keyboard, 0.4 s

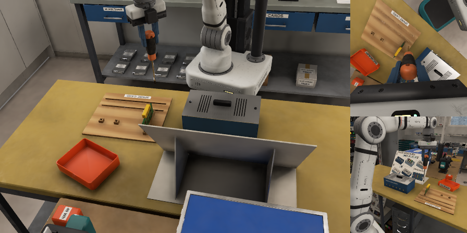R -119 525 944, -1 100 0, 88 1 47, 31. Camera 1712, -5 67 74, 100 7 0

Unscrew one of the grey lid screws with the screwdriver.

> d89 r1 s43 e5 x31
